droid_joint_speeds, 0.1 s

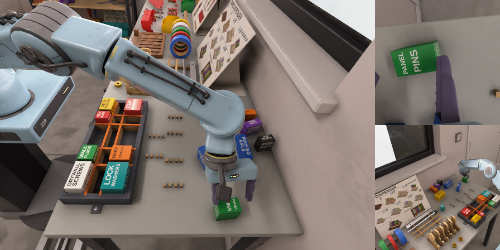R joints 26 68 16 48 -67 71 -114, 726 -330 84, 5 -47 -88, -99 -10 0, 67. Torso joints 518. Base. Camera 630 -509 510, 5 69 -73, 100 -2 6

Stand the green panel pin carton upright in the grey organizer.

[-0.01, 0.13, -0.03, 0.01, 0.00, -0.14, 0.13, 0.07, 0.000, 0.000, 0.000, 0.00]
